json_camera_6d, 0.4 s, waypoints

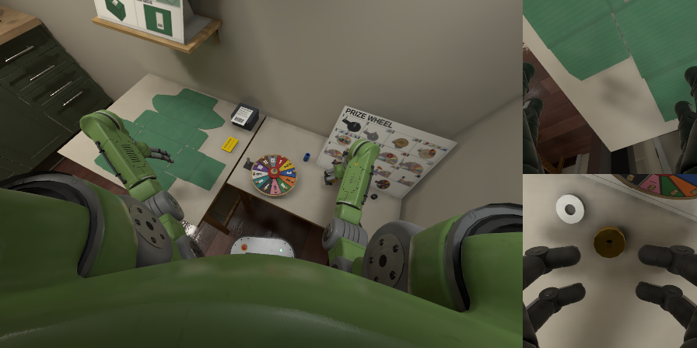R 356 37 831, 0 45 89, 100 8 -4, 44, tips 19 -30 131, 18 30 130, -18 30 130, -18 -30 130. L -455 -30 730, 0 43 90, 81 -53 25, 126, tips 18 74 147, 18 -74 147, -18 -74 147, -18 74 147. Base. Camera 793, 0 -43 -90
{"right": {"position": [0.356, 0.037, 0.831], "rotation": [0.089, -0.891, 0.445, 0.996, 0.081, -0.037], "gripper": 0.044, "thumb": [0.019, -0.030, 0.131], "index": [0.018, 0.030, 0.130], "middle": [-0.018, 0.030, 0.130], "ring": [-0.018, -0.030, 0.130]}, "left": {"position": [-0.455, -0.030, 0.730], "rotation": [-0.582, -0.735, 0.349, 0.813, -0.526, 0.249], "gripper": 0.126, "thumb": [0.018, 0.074, 0.147], "index": [0.018, -0.074, 0.147], "middle": [-0.018, -0.074, 0.147], "ring": [-0.018, 0.074, 0.147]}, "base": [0.000, 0.000, 0.000]}

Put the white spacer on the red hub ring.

{"right": {"position": [0.357, 0.046, 0.848], "rotation": [0.091, -0.891, 0.445, 0.996, 0.083, -0.038], "gripper": 0.038, "thumb": [0.019, -0.027, 0.131], "index": [0.018, 0.026, 0.130], "middle": [-0.018, 0.026, 0.130], "ring": [-0.018, -0.026, 0.130]}, "left": {"position": [-0.455, -0.030, 0.730], "rotation": [-0.582, -0.735, 0.348, 0.813, -0.526, 0.250], "gripper": 0.126, "thumb": [0.018, 0.074, 0.147], "index": [0.018, -0.074, 0.147], "middle": [-0.018, -0.074, 0.147], "ring": [-0.018, 0.074, 0.147]}, "base": [0.000, 0.000, 0.000]}
